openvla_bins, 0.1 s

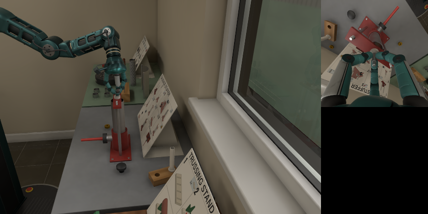R -193 -68 1163, 0 89 45, -31 -43 85, 9, tips 0 -14 151, 11 6 150, -10 6 150. Base. Camera 766, 1 -89 -45

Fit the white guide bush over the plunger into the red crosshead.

128 129 128 128 128 128 0 128 132 127 124 125 126 133 125 126 128 128 128
